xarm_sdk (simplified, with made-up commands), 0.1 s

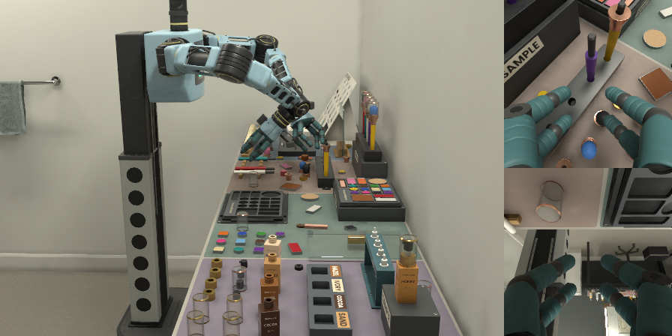R 302 -218 950, -70 -1 -72, 2 -100 0, 27, tips 19 -21 131, 19 22 131, -19 21 131, -19 -22 131. L 514 -43 934, 40 -49 -78, -79 -61 -3, 36, tips 19 26 131, 19 -26 131, -19 -26 131, -19 27 131. Base. Camera 450 -2092 1424, -7 96 -27, 100 7 -2
right.set_servo_cartesian([301.8, -218.5, 949.8, 179.9, 44.3, 0.8])
right.set_gripper_position(203)
right.move_thumb(18.6, -21.3, 131.1)
right.move_index(18.6, 21.5, 130.8)
right.move_middle(-18.6, 21.2, 130.8)
right.move_ring(-18.6, -21.6, 130.9)
left.set_servo_cartesian([513.8, -42.8, 933.6, -178.1, -39.1, -53.7])
left.set_gripper_position(276)
left.move_thumb(18.6, 26.2, 131.4)
left.move_index(18.6, -26.2, 131.4)
left.move_middle(-18.6, -26.5, 131.2)
left.move_ring(-18.6, 26.7, 130.9)
base.move(0.0, 0.0, 0.0)

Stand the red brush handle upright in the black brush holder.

right.set_servo_cartesian([305.9, -193.3, 944.1, 180.0, 44.3, 1.0])
right.set_gripper_position(205)
right.move_thumb(18.6, -21.2, 131.1)
right.move_index(18.6, 21.5, 131.1)
right.move_middle(-18.6, 21.8, 131.0)
right.move_ring(-18.6, -22.0, 131.0)
left.set_servo_cartesian([514.3, -0.1, 957.5, -174.8, -30.9, -63.6])
left.set_gripper_position(277)
left.move_index(18.6, -26.4, 131.3)
left.move_middle(-18.6, -27.0, 131.1)
left.move_ring(-18.6, 26.8, 130.8)
